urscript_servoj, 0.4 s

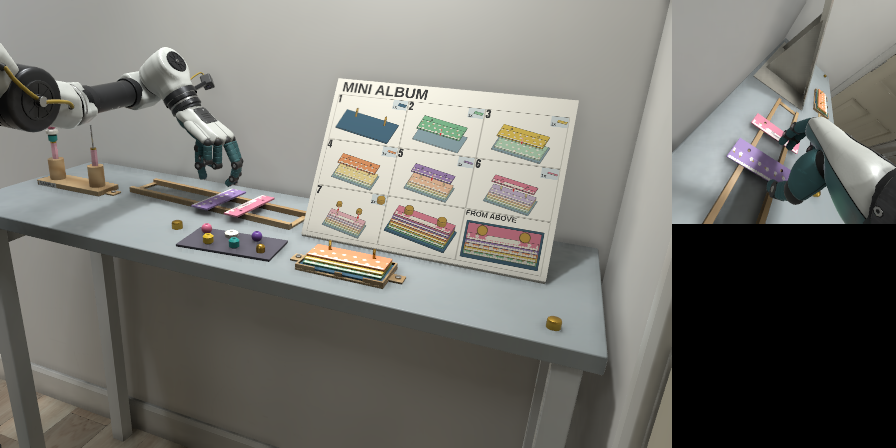R joints 38 -4 54 -40 -95 95, 549 -304 65, 0 0 -100, -8 -100 0, 55, tips 15 12 124, 24 81 125, 6 81 125, -10 40 66, -21 39 59. Torso joints 416. Base. Camera -365 -920 390, 87 34 -36, 38 -92 4
servoj([0.6661, -0.0641, 0.9338, -0.6990, -1.6642, 1.6536])
rq_move(110)
set_thumb([0.015, 0.012, 0.124])
set_index([0.024, 0.081, 0.125])
set_middle([0.006, 0.081, 0.125])
set_ring([-0.010, 0.040, 0.066])
set_little([-0.021, 0.039, 0.059])
set_torso([0.416])
set_base([0.000, 0.000, 0.0000])

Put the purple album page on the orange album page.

servoj([0.6699, -0.0624, 0.8653, -0.6944, -1.6139, 1.6948])
rq_move(129)
set_thumb([0.015, 0.017, 0.124])
set_index([0.024, 0.079, 0.125])
set_middle([0.006, 0.079, 0.125])
set_ring([-0.010, 0.040, 0.065])
set_little([-0.022, 0.039, 0.059])
set_base([0.000, 0.000, -0.0004])
